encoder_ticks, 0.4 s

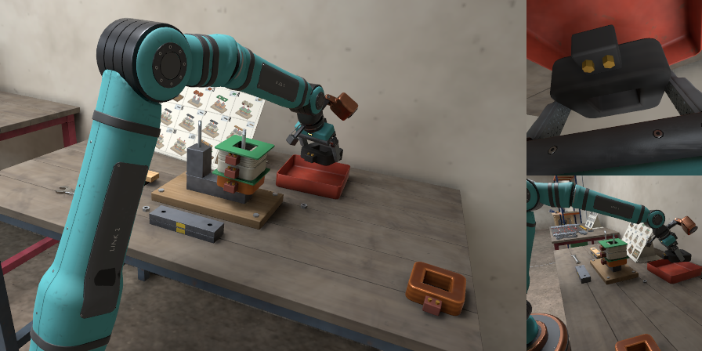R joints 6 15 93 -3 37 5, 917 -94 103, 55 -9 -83, 15 99 0, 104. Camera -224 -523 520, 81 44 -39, 51 -86 8
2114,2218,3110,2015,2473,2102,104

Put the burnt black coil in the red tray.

2117,2209,3124,2004,2462,2121,94
